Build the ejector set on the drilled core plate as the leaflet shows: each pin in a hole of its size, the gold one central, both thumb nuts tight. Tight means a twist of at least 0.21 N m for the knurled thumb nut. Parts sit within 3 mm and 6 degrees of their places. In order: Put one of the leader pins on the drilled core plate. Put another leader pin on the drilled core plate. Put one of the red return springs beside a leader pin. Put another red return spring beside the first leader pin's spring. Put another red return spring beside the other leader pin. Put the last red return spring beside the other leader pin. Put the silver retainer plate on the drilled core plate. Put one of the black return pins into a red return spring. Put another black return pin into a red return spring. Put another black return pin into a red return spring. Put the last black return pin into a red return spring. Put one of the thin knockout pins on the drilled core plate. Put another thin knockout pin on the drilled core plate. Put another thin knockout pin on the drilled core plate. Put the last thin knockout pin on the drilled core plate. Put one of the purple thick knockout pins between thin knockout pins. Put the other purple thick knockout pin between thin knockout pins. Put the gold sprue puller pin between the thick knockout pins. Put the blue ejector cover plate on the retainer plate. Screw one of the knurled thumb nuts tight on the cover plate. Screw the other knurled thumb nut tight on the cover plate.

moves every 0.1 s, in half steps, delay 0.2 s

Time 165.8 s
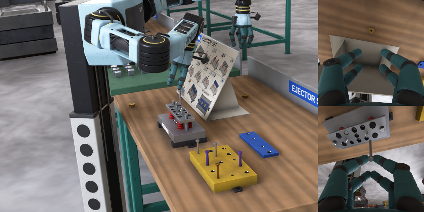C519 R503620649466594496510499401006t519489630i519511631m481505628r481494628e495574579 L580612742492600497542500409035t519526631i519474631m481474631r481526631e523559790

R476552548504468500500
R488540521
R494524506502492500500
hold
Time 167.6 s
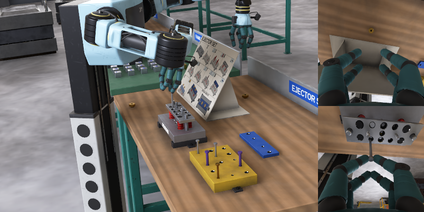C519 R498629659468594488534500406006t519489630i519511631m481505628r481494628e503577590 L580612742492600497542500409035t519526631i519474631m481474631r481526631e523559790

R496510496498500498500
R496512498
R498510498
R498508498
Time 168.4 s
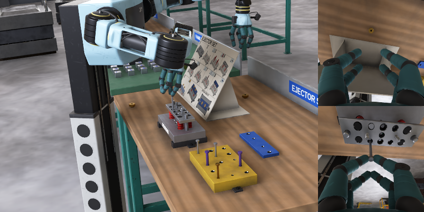C519 R498632659469594487534498406006t519489630i519511631m481505628r481494628e503578591 L580612742492600497542500409035t519526631i519474631m481474631r481526631e523559790

R498512500
R498514500
R496514498
R496514498
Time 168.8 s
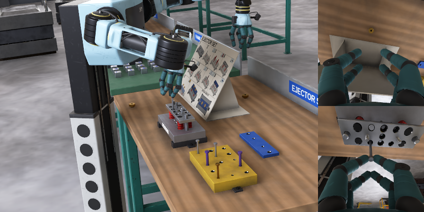C519 R498634659469594487534498406006t519489630i519511631m481505628r481494628e503579591 L580612742492600497542500409035t519526631i519474631m481474631r481526631e523559790

R496514498
R498514498
R498514498
R498512498
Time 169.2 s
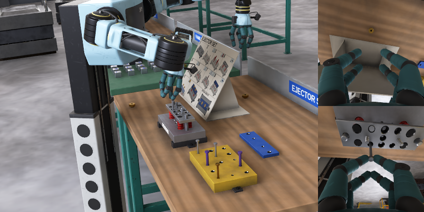C519 R498637659469594487534498406006t519489630i519511631m481505628r481494628e502580591 L580612742492600497542500409035t519526631i519474631m481474631r481526631e523559790

R498512498
R498512498
R498514500
R498514500
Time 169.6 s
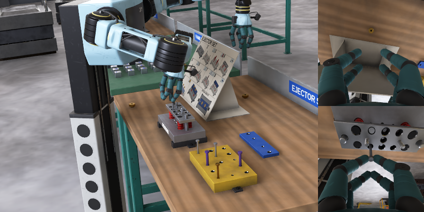C519 R498639659469594487534498406006t519489630i519511631m481505628r481494628e502581591 L580612742492600497542500409035t519526631i519474631m481474631r481526631e523559790

R498514500
R496514498
R496510498
R496508498
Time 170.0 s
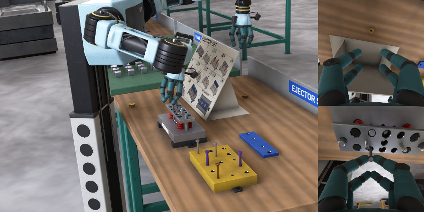C519 R498641659469594487534498406006t519489630i519511631m481505628r481494628e502582591 L580612742492600497542500409035t519526631i519474631m481474631r481526631e523559790

R498506498
R498506498
R498508498
R498512498
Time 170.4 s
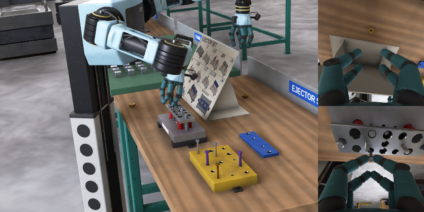C519 R498642659469594487534498406006t519489630i519511631m481505628r481494628e502583591 L580612742492600497542500409035t519526631i519474631m481474631r481526631e523559790

R498514500
R498514500
hold
hold
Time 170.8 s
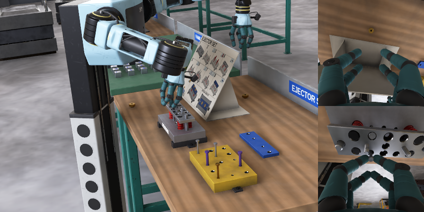C519 R498645659469594487534498406006t519489630i519511631m481505628r481494628e502584591 L580612742492600497542500409035t519526631i519474631m481474631r481526631e523559790

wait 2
Rt500504499i500491497m500496499r500504499
Rt500499500i500500501m500499500r500499500
R498500498t500498500i500502500m500502500r500498500
Rt500498500i500502500m500502500r500498500
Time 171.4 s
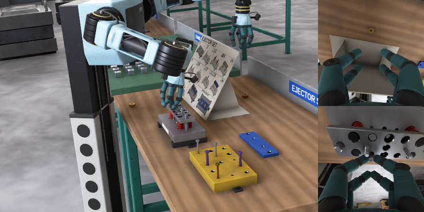C519 R498645659469594487534498406008t519488630i519512631m481506629r481493628e502584592 L580612742492600497542500409035t519526631i519474631m481474631r481526631e523559790

hold
hold
Rt500499500i500502500m500504501r500497501
Rm500506502r500495502
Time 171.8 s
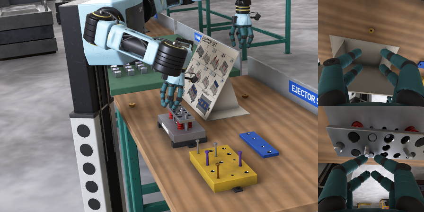C519 R498645659469594487534498406012t519486630i519514631m481508629r481491628e502584591 L580612742492600497542500409035t519526631i519474631m481474631r481526631e523559790

R498490496t500497500i500503500m500508502r500493502
R500470494500504500500r500494502
R508456475500514500500t500498501m500505501
R522454442500528500500
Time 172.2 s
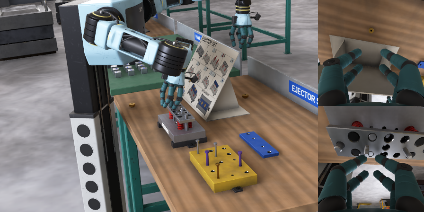C519 R498644659469594487533498406017t519484630i519517631m481515630r481485630e502583591 L580612742492600496542500409035t519526631i519474631m481474631r481526631e523559790

R539462407500544500500
R551474378502562500500r500499500
R559486361500576500500
R563496353500584500500
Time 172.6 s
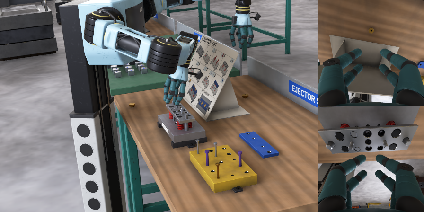C519 R503637647467594495512499401018t519483631i519517631m481517631r481483631e494579579 L580612742492600496542500409035t519526631i519474631m481474631r481526631e524559790

R567500352500590502500
R567502352500592500500
R569504352500594500500
R571506350500590500500
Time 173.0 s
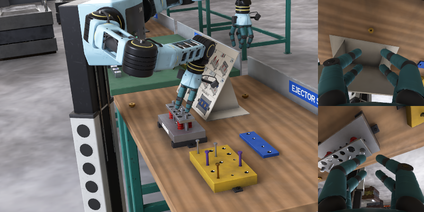C519 R516637621469594514458500409018t519483631i519517631m481517631r481483631e476575565 L580612741492600496542500409035t519526631i519474631m481474631r481526631e523559790

R569512352500584500500
R567520356498576498500
R555532379498560498500
R539540413498542498500
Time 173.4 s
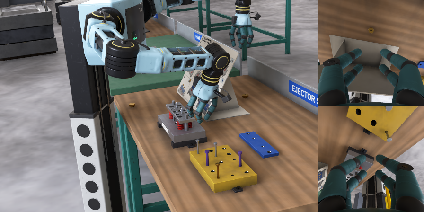C519 R526638600477594527424500435018t519483631i519517631m481517631r481483631e467574561 L580611741492600497542500409035t519526631i519474631m481474631r481526631e523559790

R522538452498524498500
R508526479498512498500
hold
R500504500
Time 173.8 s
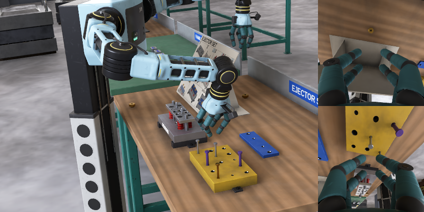C519 R532644589483594530413500450018t519483631i519517631m481517631r481483631e467575561 L580611741492600497542500409035t519526631i519474631m481474631r481526631e523559790

hold
hold
hold
hold
R498498502
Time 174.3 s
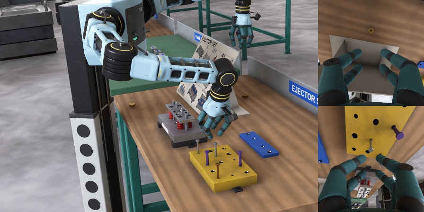C519 R532645588483594530413500451018t519483631i519517631m481517631r481483631e467575561 L580612741492600497542500409035t519526631i519474631m481474631r481526631e523559790

hold
R498498502
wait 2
R498508502
R498516502
R496528500
R496534500
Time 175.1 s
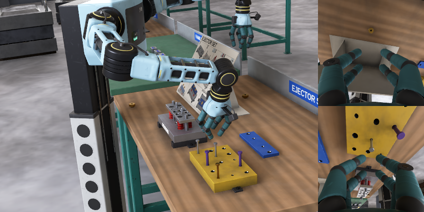C519 R532646589483594530413500451018t519483631i519517631m481517631r481483631e467576561 L580611741492600497542500409035t519526631i519474631m481474631r481526631e523559790

R496534500
R498528500
R498518500
hold
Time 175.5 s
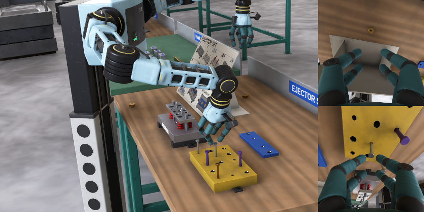C519 R532651589483594530413500451018t519483631i519517631m481517631r481483631e468578562 L580611741492600497542500409035t519526631i519474631m481474631r481526631e523559790

hold
Rt500506500i500495500m500495500r500504500
hold
Ri500495500m500495500r500504500
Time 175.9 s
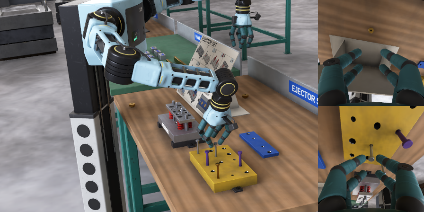C519 R532652589483594530413500451013t519486631i519515631m481515631r481484631e468578562 L580611741492600497542500409035t519526631i519474631m481474631r481526631e523559790

Rt500503499i500496499m500497499r500503499
Rt500505497i500492496m500493497r500507497
Rt500507497i500490496m500492497r500508497
Ri500489496m500492497r500508497
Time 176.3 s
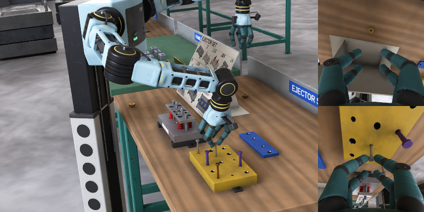C519 R532652589483594530413500451008t519489631i519513631m481511630r481488630e468578562 L580612741492600497542500409035t519526631i519474631m481474631r481526631e523559790

Rt500509496i500485494m500491496r500510496
Rt500510496i500485493m500492496
Rt500511496i500484493m500491496r500509496
hold
hold
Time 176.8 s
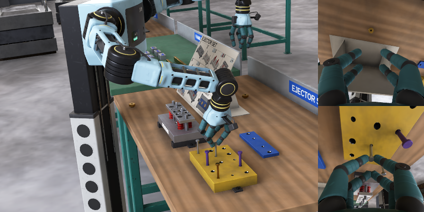C519 R532652589483594530413500451006t519489630i519512631m481506628r481494628e468578562 L580611741492600497542500409035t519526631i519474631m481474631r481526631e523559790

R498478500e504486498
R498458502
R495438508500496500500
R490430521500486500500
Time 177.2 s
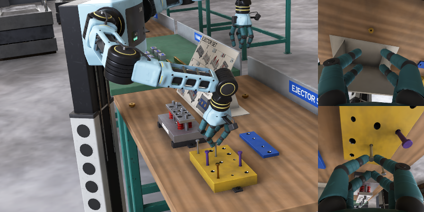C519 R532650589484594530413500451006t519490631i519512631m481506628r481494628e468576562 L580612741492600497542500409035t519526631i519474631m481474631r481526631e523559790

R478426554500468500500
R465428589500448502500
R453434622500426502500
R447440639500410502500
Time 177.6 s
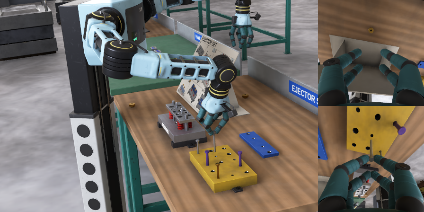C519 R530640594481594528418500442006t519490631i519512631m481506628r481494628e467573561 L580611741492600497542500409035t519526631i519474631m481474631r481526631e523559790

R443448647500400502500
R443452649502396502500
R444458651502398502500e601496558
R443462649502402502500
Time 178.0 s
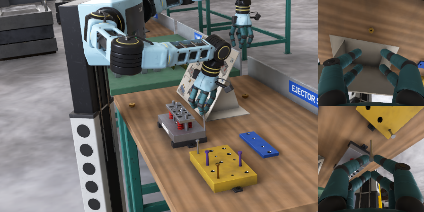C519 R521629618469594512462499408006t519490631i519512631m481506628r481494628e477572565 L580612741492600497542500409035t519526631i519474631m481474631r481526631e523559790

R447474643500414502500
R454488628502428502500
R465512593502450502500
R476528556502468500500
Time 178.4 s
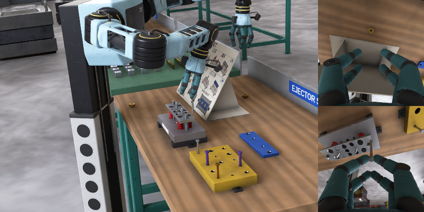C519 R514625639466594497506499400006t519490631i519512631m481506628r481494628e494572577 L580612741492600497542500409035t519526631i519474631m481474631r481526631e523559790

R486528525
hold
R496506502502498500500
hold
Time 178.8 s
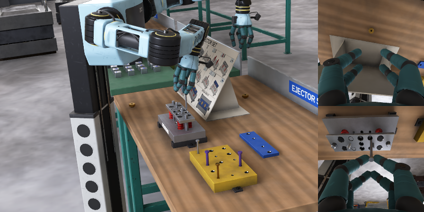C519 R510628648467594491524499403006t519490631i519512631m481506628r481494628e498574583 L580612742492600497542500409035t519526631i519474631m481474631r481526631e524559790

hold
hold
R498500498
R498504498
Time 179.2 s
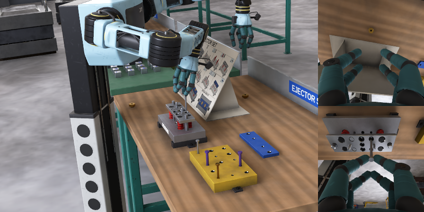C519 R510629648467594491525500403006t519490631i519512631m481506628r481494628e498575583 L580612742492600496542500409035t519526631i519474631m481474631r481526631e523559790

R498506498
R498506498
R498508498
R498510498
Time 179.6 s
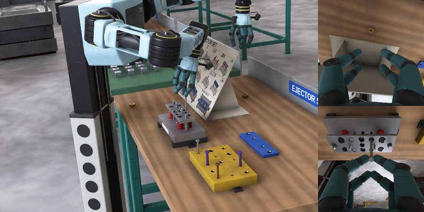C519 R510630648467594491525500403006t519490631i519512631m481506628r481494628e498575583 L580612742492600497542500409035t519526631i519474631m481474631r481526631e523559790

R498512498
R498510498
hold
R498506500
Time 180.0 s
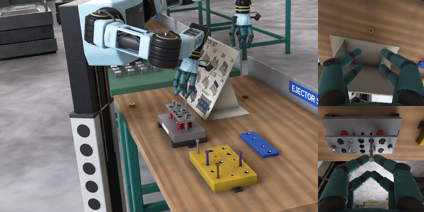C519 R510631648467594491525500403006t519490631i519512631m481506628r481494628e498576583 L580612742492600497542500409035t519526631i519474631m481474631r481526631e523559790

R498506500
R498510500
R498512498
R498514498
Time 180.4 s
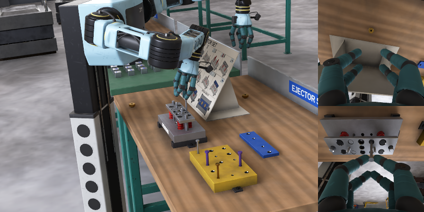C519 R510633649467594491525500403006t519490631i519512631m481506628r481494628e498576583 L580612742492600497542500409035t519526631i519474631m481474631r481526631e523559790

R496514498
R496512498
R496512498
R498512498
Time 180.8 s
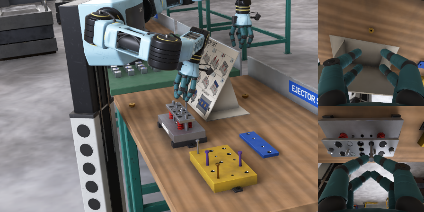C519 R510635648467594491525500403006t519490631i519512631m481506628r481494628e498577583 L580612742492600497542500409035t519526631i519474631m481474631r481526631e523559790

R498514498
R498514500
R498514500
R498514498
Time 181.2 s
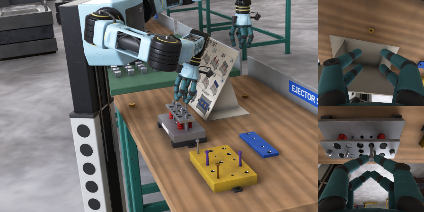C519 R510637648467594491525500403006t519490631i519512631m481506628r481494628e498578583 L580612742492600497542500409035t519526631i519474631m481474631r481526631e523559790

R496514498
R496514498
R498514498
R498514500
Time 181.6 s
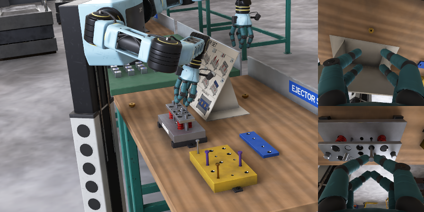C519 R510639648467594491525500403006t519490631i519512631m481506628r481494628e498579584 L580612742492600497542500409035t519526631i519474631m481474631r481526631e523559790

R498512500
R498508500
R498506498
R498506498
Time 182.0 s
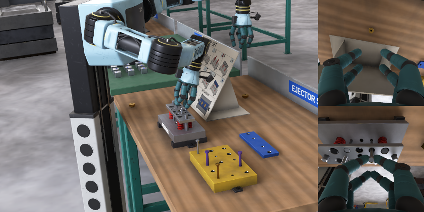C519 R510642649467594491525500403006t519490631i519512631m481506628r481494628e498580584 L580612742492600497542500409035t519526631i519474631m481474631r481526631e523559790

R496506498
R496508498
R498508498
R498510498
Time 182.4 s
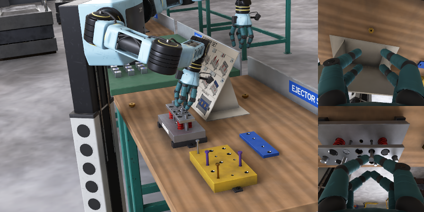C519 R510643649467594491525500403006t519490631i519512631m481506628r481494628e498581584 L580612742492600497542500409035t519526631i519474631m481474631r481526631e523559790

R498510500
R498510500
R498508500
hold
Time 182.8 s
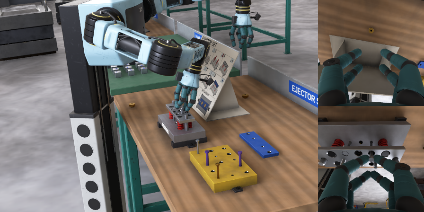C519 R510645649467594491525500403006t519490631i519512631m481506628r481494628e498581584 L580612742492600497542500409035t519526631i519474631m481474631r481526631e523559790

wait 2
Rt500507497i500487495m500494497r500506497
Rt500502499i500496498m500498499r500502499
Rt500499500i500501500m500501500r500499500
Rt500497500i500503500m500503500r500497500
Rt500496500i500503500m500504500r500497500
hold
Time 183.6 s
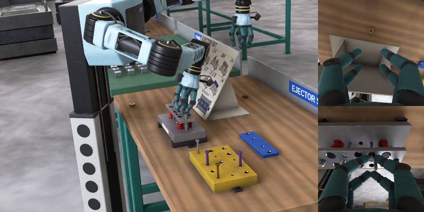C519 R510645649467594491525500403010t519488631i519514631m481507629r481492628e498582584 L580612742492600497542500409035t519526631i519474631m481474631r481526631e523559790

Rm500503501r500498501
Rt500499500m500504502r500496502
Rt500499500m500505502r500495502
Rr500495502
